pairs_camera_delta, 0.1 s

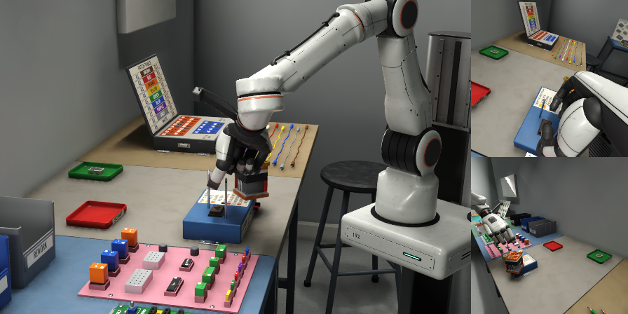R -43 57 1494, -38 86 35, 20 -29 94, 18, tips 24 39 153, 24 95 155, 9 62 104, -14 57 93, -30 55 84. Base. Camera 1434, 1 -96 -29

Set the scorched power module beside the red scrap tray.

position x=-1 y=+20 z=+6 rotation rx=-0.2 ry=-0.2 rz=-0.2 grip=+5 thumb thumb_x=+0 thumb_y=-3 thumb_z=+1 index index_x=-1 index_y=+4 index_z=+1 middle middle_x=+0 middle_y=+0 middle_z=+1 ring ring_x=+0 ring_y=+0 ring_z=+1 little little_x=+0 little_y=+0 little_z=+1 | base forward=+0 left=+0 turn_left=+0.0
